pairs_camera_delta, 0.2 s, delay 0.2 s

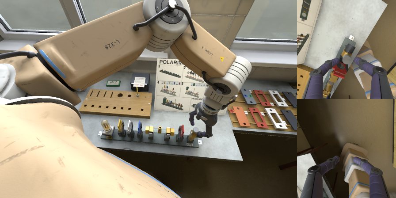R 419 354 275, 0 64 77, -38 71 -59, 35, tips 0 -26 146, 0 25 147. L 207 126 551, 0 64 77, 40 70 -59, 37, tips 0 28 146, 0 -26 146. Base. Head 41 50. Camera 651, 0 -64 -77

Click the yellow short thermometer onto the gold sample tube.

R: position x=+0 y=+0 z=+0 rotation rx=+0.0 ry=+0.1 rz=+0.0 grip=+1 thumb thumb_x=+0 thumb_y=+0 thumb_z=+0 index index_x=+0 index_y=+0 index_z=+0 | L: position x=+17 y=-5 z=-10 rotation rx=+1.7 ry=+23.1 rz=+10.2 grip=+6 thumb thumb_x=+0 thumb_y=+2 thumb_z=+0 index index_x=+0 index_y=-3 index_z=+0 | base forward=+0 left=+0 turn_left=+0.0
